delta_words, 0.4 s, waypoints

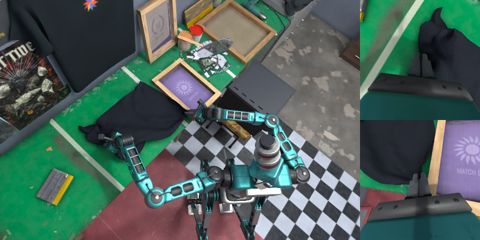R 219 1250 605, -68 67 31, 42 1 91, 6. L -226 1230 382, -53 83 18, 32 0 95, 8. Camera 1319, 12 91 40, 99 -14 0

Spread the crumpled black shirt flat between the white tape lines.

R right 0 close 1 L left 56 up 30 near 53 ccw 6 close 7
